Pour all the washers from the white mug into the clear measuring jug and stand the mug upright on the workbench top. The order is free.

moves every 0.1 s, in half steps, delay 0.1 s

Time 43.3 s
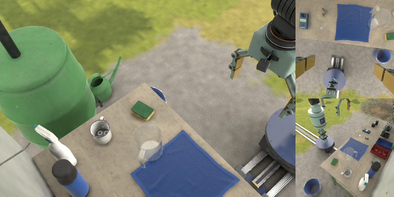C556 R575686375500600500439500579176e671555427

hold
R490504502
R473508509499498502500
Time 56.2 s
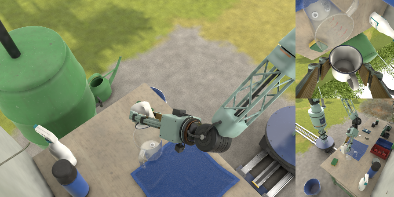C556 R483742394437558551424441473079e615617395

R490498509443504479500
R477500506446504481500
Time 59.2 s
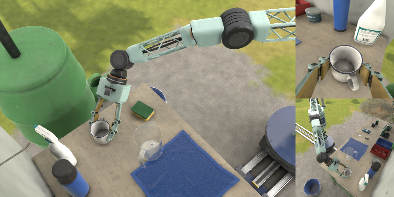C556 R433786399466567434411500546079e575696459

R500502500500500500540
R500502500500500500540
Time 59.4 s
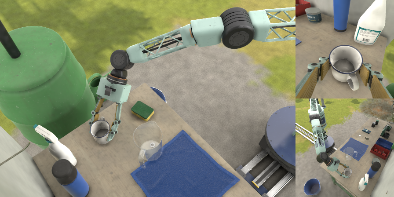C556 R433786399466567434411500546084e575695459

R500500500500500500530
hold
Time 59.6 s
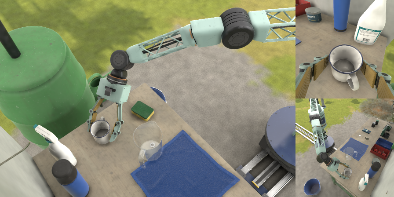C556 R433786399466567434411500546119e575696459

hold
hold
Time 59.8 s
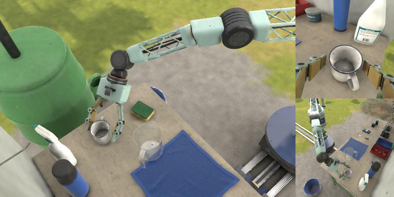C556 R433786399466567434411500546121e575696459

hold
R504492507
R509482518
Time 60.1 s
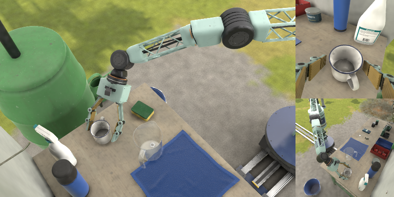C556 R433786400466567434411500546121e575694459

R516466531
R520458538
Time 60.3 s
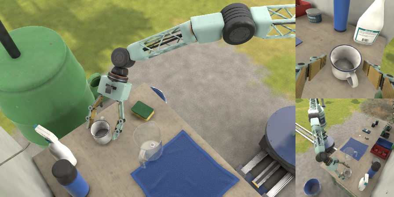C556 R434783402465566434411500546121e575691460

R524444544
R527432551
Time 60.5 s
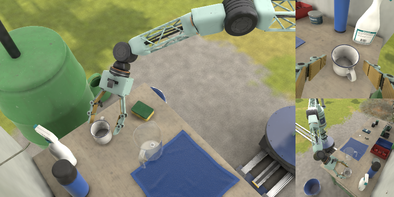C556 R437777407464566434412499547121e577677463

R528422555
R528418555
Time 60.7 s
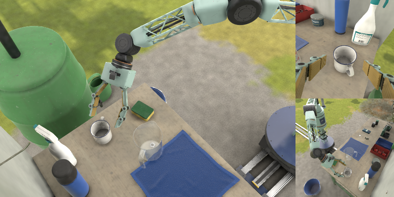C556 R439771412464566434412499547121e577671465

R524424545
R520432538
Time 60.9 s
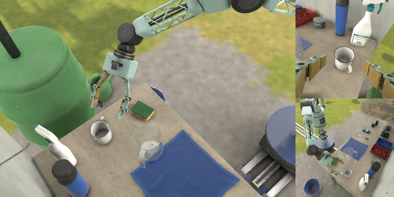C556 R442763417464566434412499547121e580661469

R515450525
R510466516
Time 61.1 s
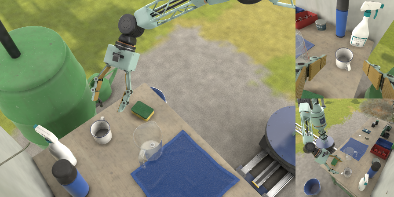C556 R444756421464566434412499547121e582653471

R504482507
hold
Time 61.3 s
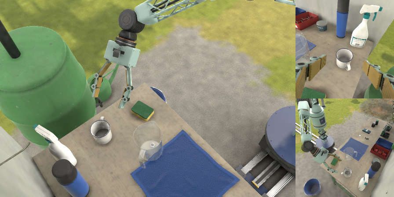C556 R445753422465567434412500547121e583650472

hold
R500500500
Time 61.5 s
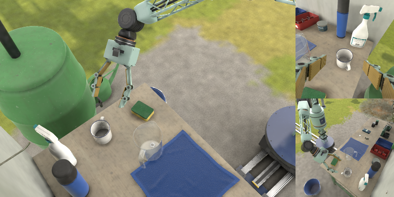C556 R445753422466567434411500546121e583650472

hold
hold
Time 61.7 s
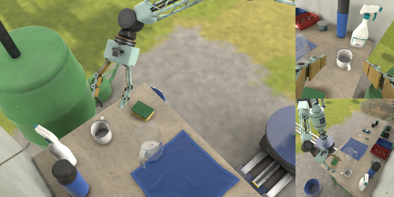C556 R445753422466567434411500546121e583650472

hold
hold
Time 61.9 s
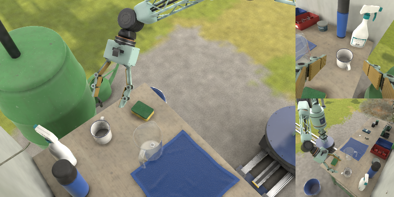C556 R445753422466567434411500546121e583650472

hold
hold
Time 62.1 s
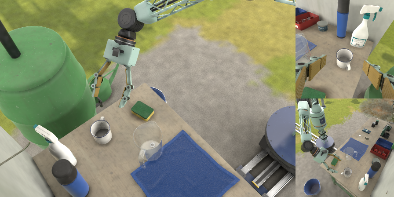C556 R445753422466567434411500546121e583650472

hold
hold
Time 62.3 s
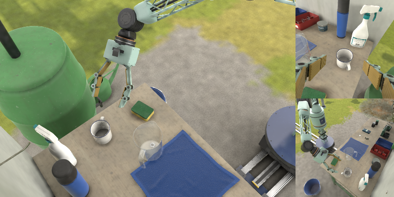C556 R445753422466567434411500546121e583650472

done
